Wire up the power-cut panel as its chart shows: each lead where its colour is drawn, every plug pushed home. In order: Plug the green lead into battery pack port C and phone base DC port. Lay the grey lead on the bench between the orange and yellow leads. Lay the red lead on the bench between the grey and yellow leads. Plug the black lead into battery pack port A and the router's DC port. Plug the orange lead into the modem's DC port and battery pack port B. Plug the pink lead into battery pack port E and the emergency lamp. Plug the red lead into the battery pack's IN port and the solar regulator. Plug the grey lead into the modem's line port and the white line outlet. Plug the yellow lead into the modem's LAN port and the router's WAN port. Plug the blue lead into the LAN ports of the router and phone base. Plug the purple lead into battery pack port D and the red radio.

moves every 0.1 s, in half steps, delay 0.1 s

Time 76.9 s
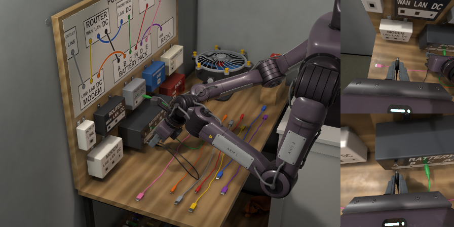C530 R480757638448582524542500591010e592693655 L482729592448582524541499591010e577716527

R494498505500498500500
R493498503
R494498505501500502500
R492498506
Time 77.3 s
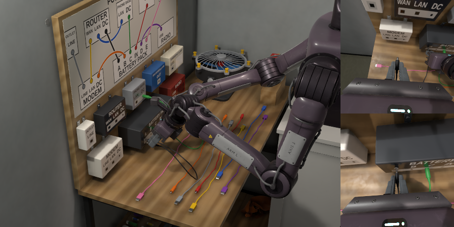C530 R478757639448582524542500591010e590692654 L482729591448582524541499591010e577716527

R490496507502500504500
R486496509 L501500502
R485496509500500504500
R483496510
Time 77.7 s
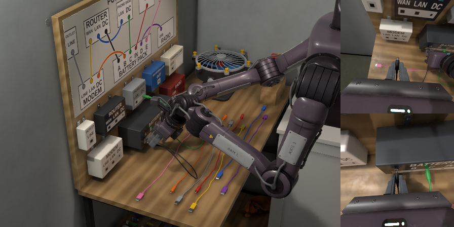C530 R477757639448582524541499591010e589691653 L483729591448582524541499591010e577716527

R485496509
hold
hold
hold
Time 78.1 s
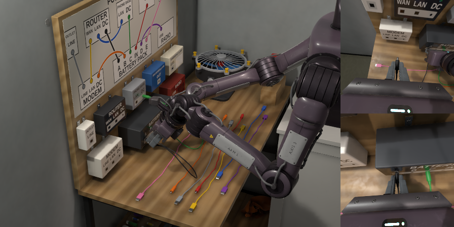C530 R476757640448582524541500591010e588691652 L483729591448582524541499591010e577716527

hold
R495496504
R503496501502502504511
R504496500502500504500
R504496500
